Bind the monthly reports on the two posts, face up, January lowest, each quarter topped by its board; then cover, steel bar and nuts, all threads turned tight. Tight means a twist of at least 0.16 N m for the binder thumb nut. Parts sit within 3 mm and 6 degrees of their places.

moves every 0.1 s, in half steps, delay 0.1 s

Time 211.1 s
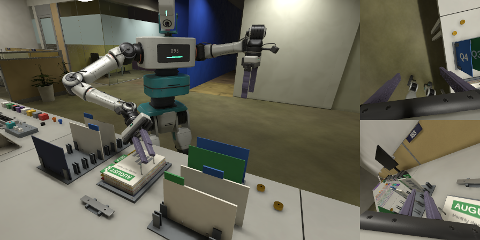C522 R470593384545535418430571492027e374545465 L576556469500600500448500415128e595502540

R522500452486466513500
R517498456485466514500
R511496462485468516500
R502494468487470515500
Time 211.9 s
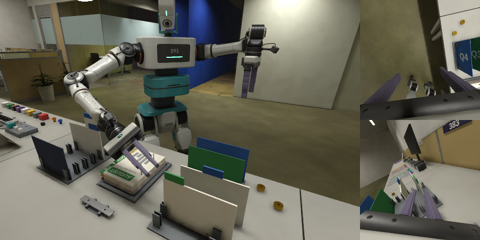C522 R475591367572533439432549445027e379544460 L576556469500600500448500415128e595502540

R489490492484474523500
R490492494485476525500
R497498495485478525500
R504500489485478525500
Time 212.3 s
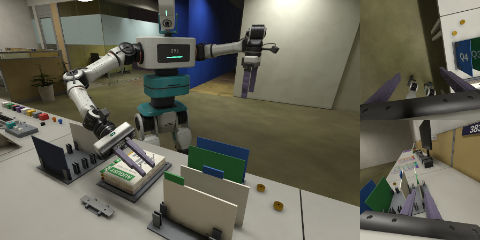C522 R473589365577540451438530427027e380540458 L576556469500600500448500415128e595502540

R518508487483478526500
R533516482483480526500
R552528473486482522500
R561534466488486517500
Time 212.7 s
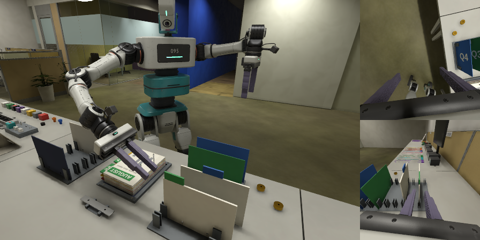C522 R477591362577549458448509415027e387539453 L576556469500600500448500415128e595502540

R543524479494492510500
R514508493
hold
hold
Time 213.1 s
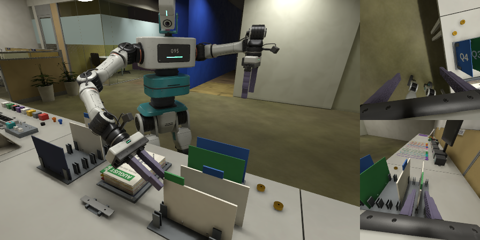C522 R485596358575553461454500411027e399541448 L576557469500600500448500415128e595502540

hold
hold
hold
R510518493
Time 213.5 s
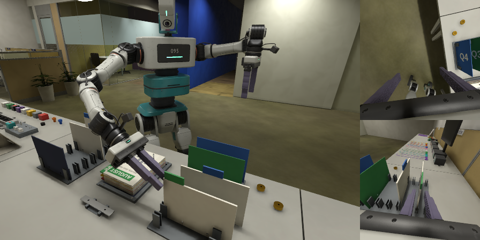C522 R485596358575553461453500412027e399541448 L576556469500600500448500415128e595502540

R520536486
R527544487
R524540486498502501500
R514526493
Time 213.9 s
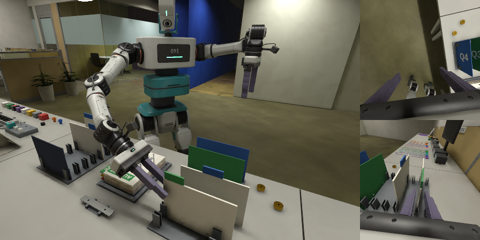C522 R490603355576552461454500411027e407545447 L576557469500600500448500415128e595502540

hold
R499502498
R500500500500500500473
hold
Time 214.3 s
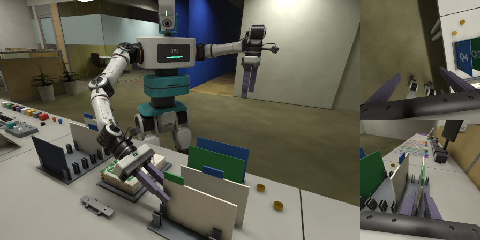C522 R491605355575552460453500412027e411547447 L576556469500600500448500415128e595502540

hold
hold
hold
R499500498
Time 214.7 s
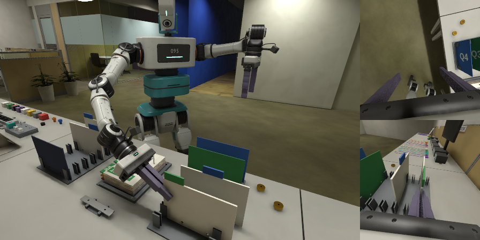C522 R491605355575552460453500412005e411547447 L576556469500600500448500415128e595502540

R499494498
R499462498
R499424498
R503404496497500493500
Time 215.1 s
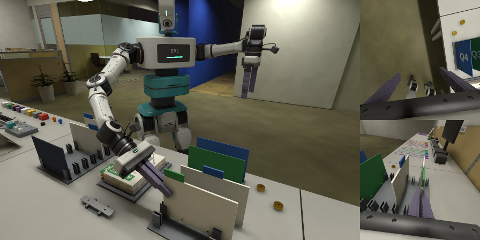C522 R491600355575553460453500412004e409545447 L576557469500600500448500415128e595502540

R505402496492502484500
R502408495489506477500
R495416498492510473500
R486422502494514469500
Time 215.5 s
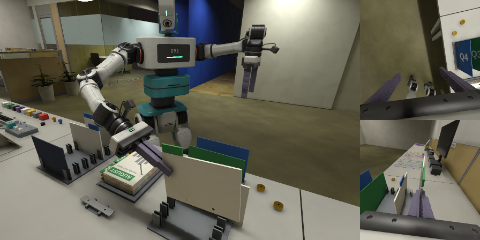C522 R491580354579541455450501413004e400539447 L576556469500600500448500415128e595502540

R478426506495516467500
R475436512497518466500
R473444517500518467500
R472452529501520469500
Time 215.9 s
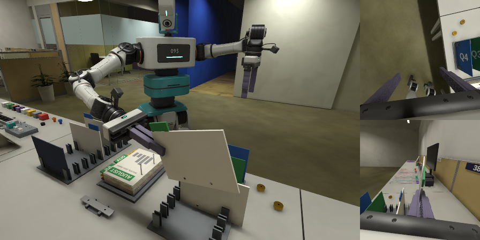C522 R486565356580521444441513421004e389541452 L576556469500600500448500415128e595502540

R472458540503522470500
R474468552506522471500
R476476560508522470500
R478484570509522472500
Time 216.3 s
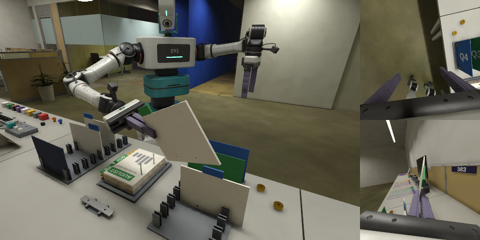C522 R480557365572506431432530433004e378544461 L576556469500600500448500415128e595502540

R477490577510520471500
R474496585510520471500
R471504589511520472500
R469510592513520472500
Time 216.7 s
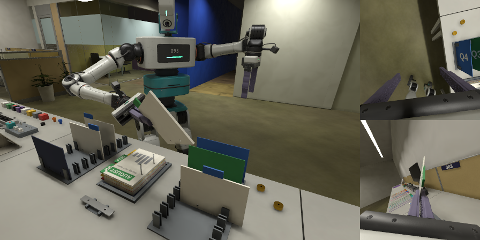C522 R474556383559499420431550448004e369548472 L576556469500600500448500415128e595502540

R468514595512520470500
R466518596511518468500
R463520595511518468500
R461524594512518470500
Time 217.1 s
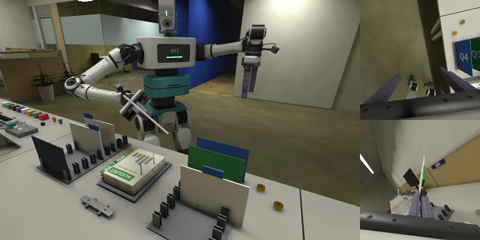C522 R466559404546496411438570464004e364553484 L576556469500600500448500415128e595502540

R462530591512518470500e494536576
R465538585510518469500e502540579
R470546576510518469500
R476556562510520469500
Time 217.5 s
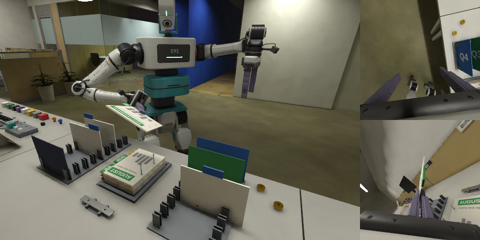C522 R457567423532496405452585480004e362561500 L576556469500600500448500415128e595502540

R485564547508520470500
R496572529508520470500
R504576514507518468500
R512576501507514468500
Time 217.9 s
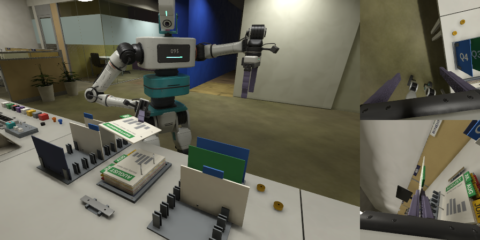C522 R454581431516496401471595492004e370572516 L576556469500600500448500415128e595502540

R515574495510510469500
R514572493511508472500
R512564492510504480500
R506538495507502488500
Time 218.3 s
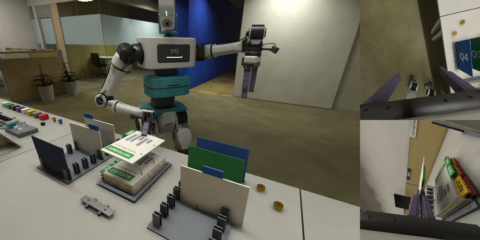C522 R457597430507501400492600500004e382580521 L576556469500600500448500415128e595502540

hold
R500500500
R500498500498498501500
Re496496491
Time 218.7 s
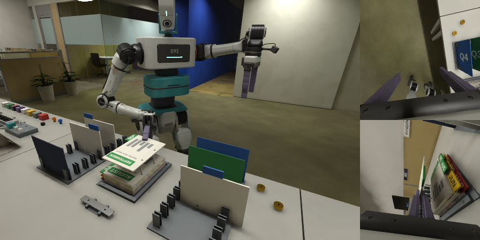C522 R458600430507503400496600503004e384582521 L576556469500600500448500415128e595502540

R500500500498500501500
hold
hold
R496504497498502501500
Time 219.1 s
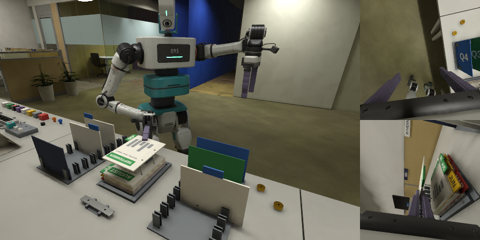C522 R458600430507503400496600502004e383581520 L576556469500600500448500415128e595502540

R493510494499504503500
R496510495
R499510498500500500500
R500510500
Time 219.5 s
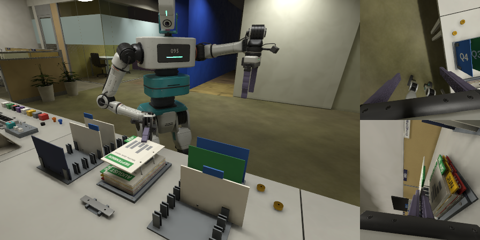C522 R457602429505502400495600502004e384582520 L576556469500600500448500415128e595502540

R500510500
R500508500
R500506500
R500504500
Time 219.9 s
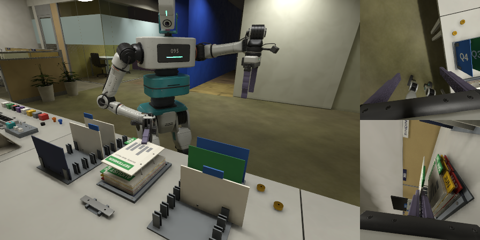C522 R457604429506503400495600502004e385582520 L576556469500600500448500415128e595502540

hold
hold
hold
R500510500504500498500
R500520500506500495500
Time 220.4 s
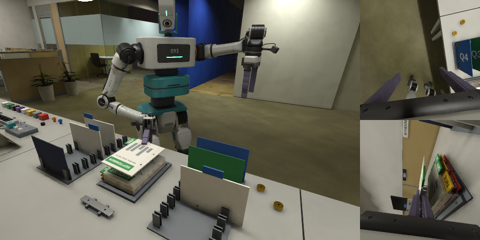C522 R457605429506503400495600502004e385582520 L576556469500600500448500415128e595502540

R500526500508502494500
R500524500508502494512
R500514500506500495500
hold
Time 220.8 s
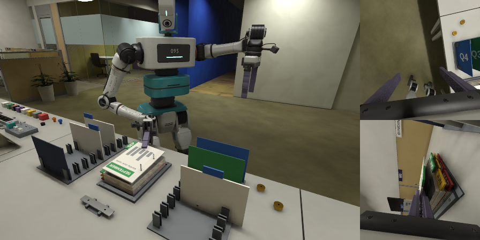C522 R457610429505509401500600509004e386582521 L576556469500600500448500415128e595502540

hold
hold
hold
hold
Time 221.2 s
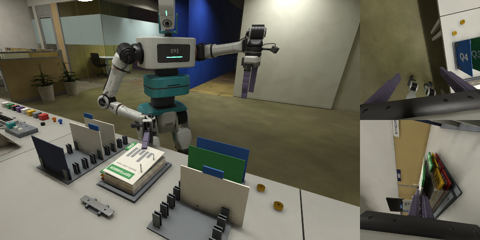C522 R457611429506510401501599510004e385582521 L576556469500600500448500415128e595502540

hold
R500500504500498500500
R495498527500484500500
R492494553499470498500
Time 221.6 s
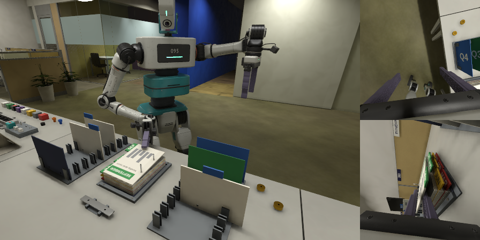C522 R457610430508510401501600510016e385582521 L576557469500600500448500415128e595502540

R489494565498464496500
R490490562500464496500
R493464541499472498500
R500434518498478501511
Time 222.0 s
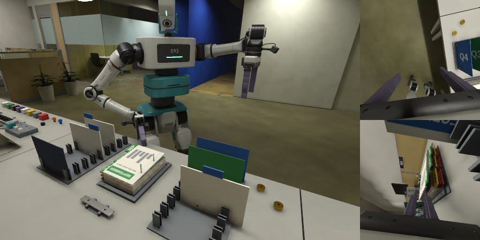C522 R454608443533509406500599510016e368569519 L576556469500600500448500415128e595502540

R520416510495482509500e460452463
R539410512491482518500
R551418505485480525500
R557430490483478526500
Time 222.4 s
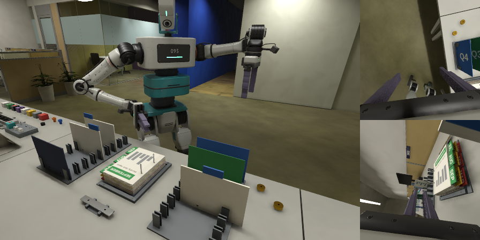C522 R460590446546509412490599505025e359559512 L576556469500600500448500415128e595502540

R559444474483478524500
R558456464483478524500
R556464455483478526500
R555470454484476527500
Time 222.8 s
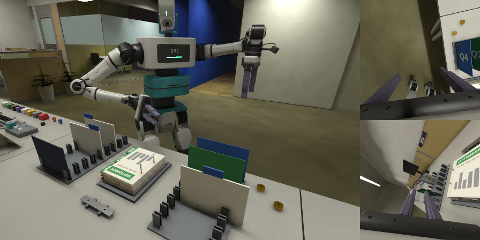C522 R472578440558508419472595489027e360558503 L576556469500600500448500415128e595502540

R554476450484476527500
R549482450483478526500
R546490452483478526500
R542496453486478527500
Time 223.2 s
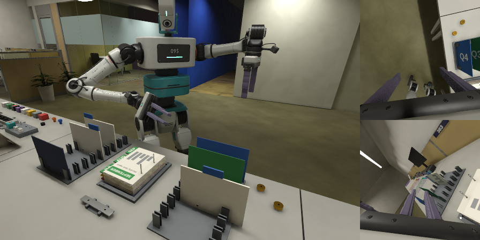C522 R484574429569511429457586472027e363556488 L576556469500600500448500415128e595502540

R536498454487478528500
R533502458485478529500
R528506462484478527500
R523508465484480527500
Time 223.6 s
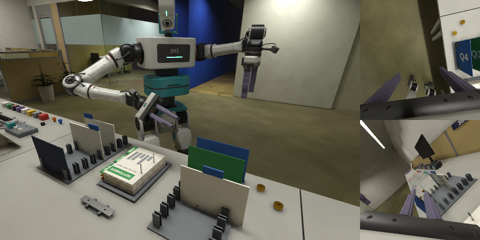C522 R492574419577519439446571454027e367549476 L576556469500600500448500415128e595502540

R519510469484480527500
R513512472484480527500
R510514475484480527500
R508518479483482530500
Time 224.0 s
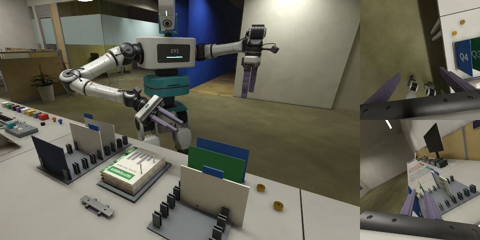C522 R496576412581528448442553438027e370542467 L576556469500600500448500415128e595502540

R507520481482482528500
R506522484482482528500
R507528486481482529500
R510532489481482529500
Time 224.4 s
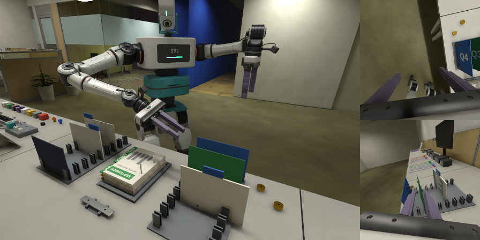C522 R497581408580539455442531425027e374534460 L576556469500600500448500415128e595502540

R514538491482482528500
R515544490482482526500
R522552490483484524500
R523554489485488520500
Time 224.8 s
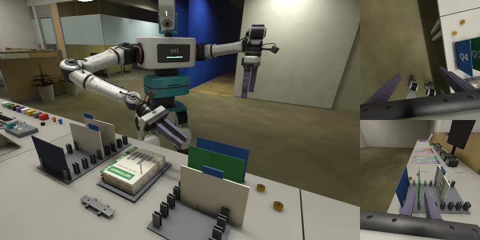C522 R500590406577549459449508414027e380529454 L576556469500600500448500415128e595502540

R516534492491492513500
R505512497
hold
hold
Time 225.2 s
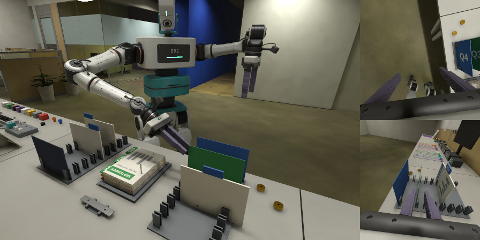C522 R503596405575553460453499412027e386530450 L576556469500600500448500415128e595502540

hold
R511518495
R523536487
R526544485
R525540488502502499500
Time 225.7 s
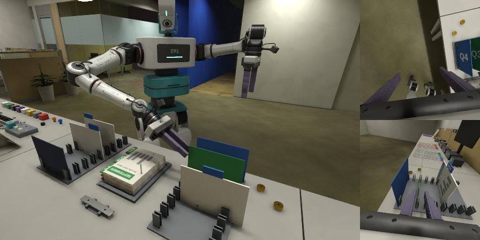C522 R506600404575553460453500412027e389533449 L576556469500600500448500415128e595502540

R514526493
R504508498500500500500
hold
R500500500500500500473
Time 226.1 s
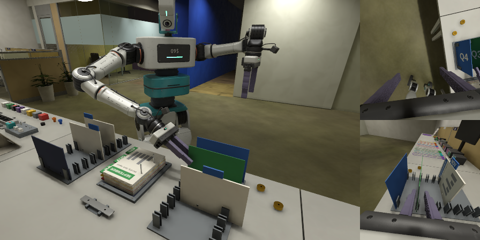C522 R509605402575553460453500412027e394537449 L576556469500600500448500415128e595502540

hold
R500500500
hold
hold
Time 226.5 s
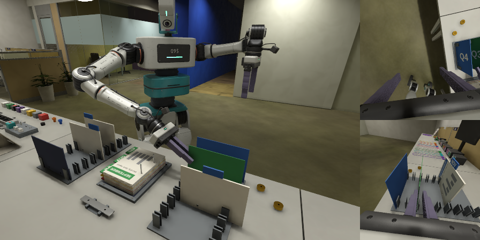C522 R509605402575553460453500412004e394537449 L576556469500600500448500415128e595502540

hold
R500494500
R500460500
R502424499
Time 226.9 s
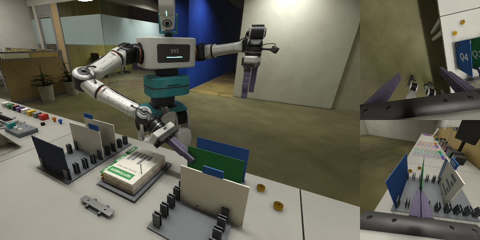C522 R509604402575553460453500412001e394537449 L576556469500600500448500415128e595502540

R505408496497500493500
R507408497494500487500
R503416496494504483500
R498424496498508477500
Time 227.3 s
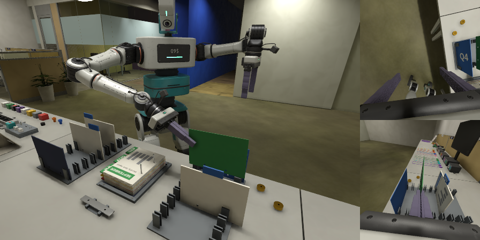C522 R510584401578547458452501412001e390528448 L576556469500600500448500415128e595502540

R493436499502510472500
R486442498504512471500
R479450499508516470500
R474458501510518471500
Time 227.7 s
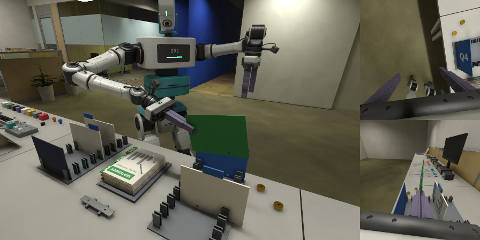C522 R508571401582532452446513417001e383532452 L576556469500600500448500415128e595502540

R468464502510520471500
R465468506510520471500
R460476510512520470500
R459482515512520470500
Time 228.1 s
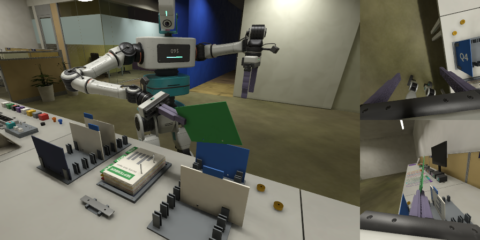C522 R500563402579519442439532428001e376540460 L576556469500600500448500415128e595502540

R458490522512522470500
R456496528512522470500
R455502535512520470500e477540555
R453508540512520470500
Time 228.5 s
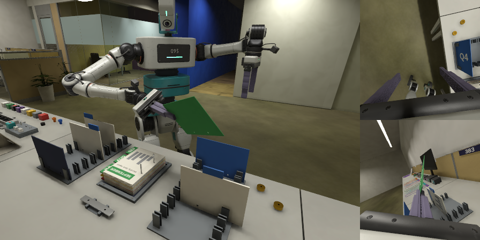C522 R492562406573510432438550440001e370547470 L576556469500600500448500415128e595502540

R449512546513522472500
R447514552513522472500
R444518555513522472500
R442522559513522472500
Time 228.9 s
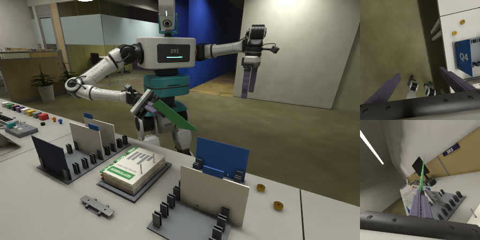C522 R479564418561501421443571457001e365554483 L576556469500600500448500415128e595502540

R442528561513522472500
R442532561513522472500e488518568
R444538555511524472500
R450544548510524475500
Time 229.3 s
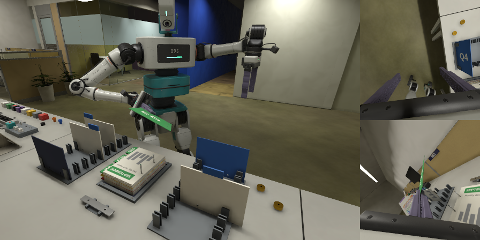C522 R466569430547498412455585474001e361558498 L576556469500600500448500415128e595502540

R455552535510524475500
R460554519508526474500
R471560505507526472500
R486562493507526472500
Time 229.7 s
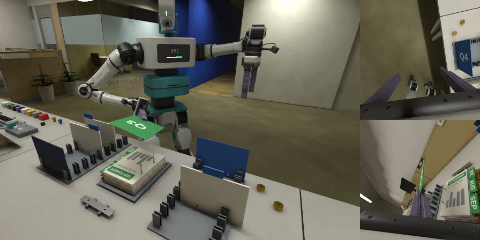C522 R456580436528497404469594487001e364565512 L576556469500600500448500415128e595502540

R500562482509524473500
R509562476511520472500
R511562472512516474500
R513556476512512479500
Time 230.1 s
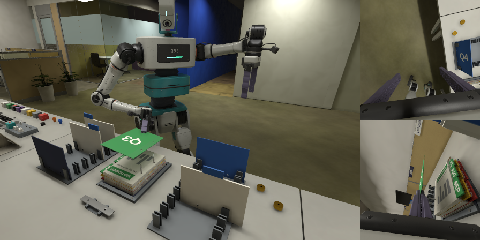C522 R456592433512498401486599496001e377577519 L576556469500600500448500415128e595502540

R507534486507506488500
R503510496
R500500500
hold
